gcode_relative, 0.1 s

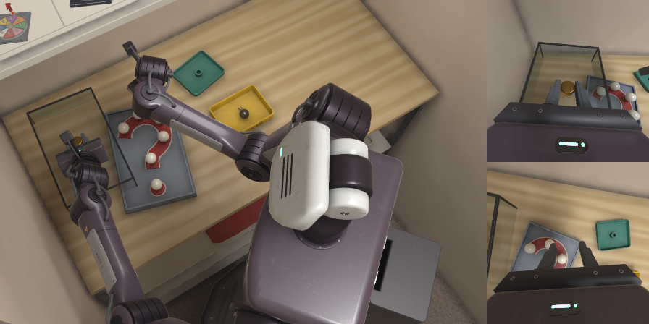R 558 -381 159, 29 -27 -92, -45 -89 12, 44. L 656 -163 175, 59 -56 -58, -69 -73 0, 27. Base. Camera 114 255 1406, 9 -38 -92, -94 -34 4

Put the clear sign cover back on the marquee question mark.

T1 G91 G1 X-7.1 Y-8.7 Z13.2 A-4.5 B-2.6 C2.7 S44.3
T2 G91 G1 X-19.9 Y-13.6 Z0.0 A0.1 B0.1 C-1.6 S0.0
